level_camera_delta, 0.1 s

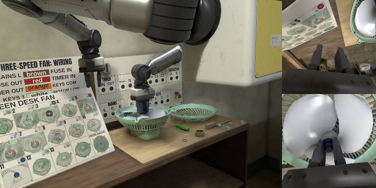R -9 290 1054, -1 100 0, -82 -1 -57, 21. L -198 138 935, 0 100 1, 100 0 8, 32. Base. Camera 431, -1 20 98, 100 6 0

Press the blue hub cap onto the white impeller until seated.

R501503501500500500480 L500500500 B500500500
